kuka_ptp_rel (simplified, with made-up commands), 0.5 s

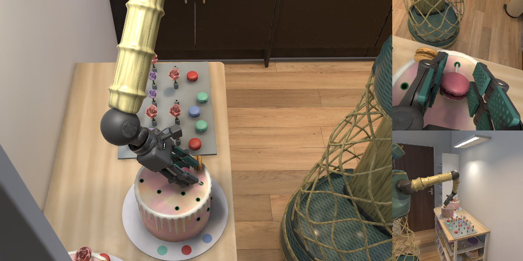R joints 111 37 37 91 -28 -68 54, 691 -214 209, -48 38 -79, 60 80 2, 39. Torso joints 802. Camera 1009 277 1169, -34 -49 -80, -82 58 0

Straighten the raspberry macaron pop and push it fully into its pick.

PTP_REL {A1 8.30, A2 -3.11, A3 -6.07, A4 10.17, A5 -9.47, A6 13.74, A7 8.75}
GRIP(38.5)
